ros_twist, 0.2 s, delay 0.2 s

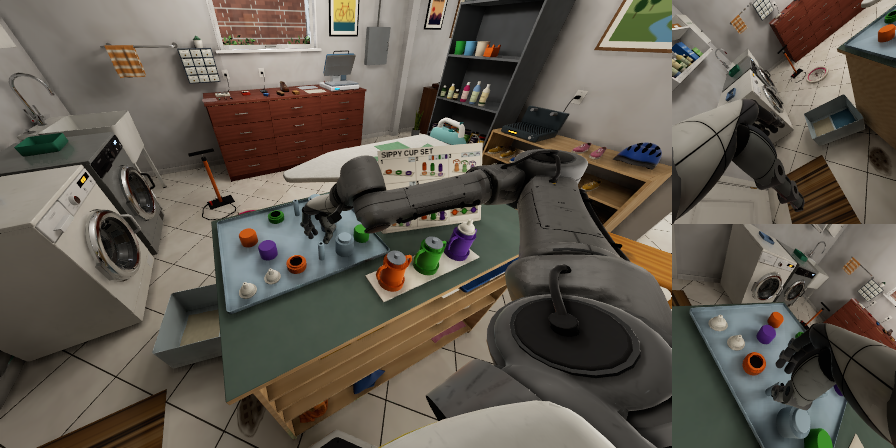R 549 -201 157, 1 0 -100, 90 44 1, 28, tips 15 29 134, 26 73 135, 7 73 135, -11 44 71. L 425 524 251, 0 0 -100, -100 0 0, 104, tips 9 10 133, 25 -112 135, 6 -113 135, -11 -113 131. Base. Head -27 40. Camera 129 -38 579, 68 -35 -65, -45 -89 0

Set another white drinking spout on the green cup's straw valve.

right_twist: {linear: {x: 0.078, y: 0.255, z: -0.092}, angular: {x: -0.02, y: 0.04, z: 0.08}}
right_gripper: {position: 0.028}
right_thumb: {thumb_x: 0.000, thumb_y: 0.000, thumb_z: 0.000}
right_index: {index_x: 0.000, index_y: 0.000, index_z: 0.000}
right_middle: {middle_x: 0.000, middle_y: 0.000, middle_z: 0.000}
right_ring: {ring_x: 0.000, ring_y: 0.000, ring_z: 0.000}
left_twist: {linear: {x: 0.000, y: 0.003, z: -0.002}, angular: {x: 0.00, y: 0.00, z: 0.00}}
left_gripper: {position: 0.104}
left_thumb: {thumb_x: 0.000, thumb_y: 0.000, thumb_z: 0.000}
left_index: {index_x: 0.000, index_y: 0.000, index_z: 0.000}
left_middle: {middle_x: 0.000, middle_y: 0.000, middle_z: 0.000}
left_ring: {ring_x: 0.000, ring_y: 0.000, ring_z: 0.000}
cmd_vel: {linear: {x: 0.000, y: 0.000}, angular: {z: 0.00}}
head: {pan: 0.00, tilt: 0.00}
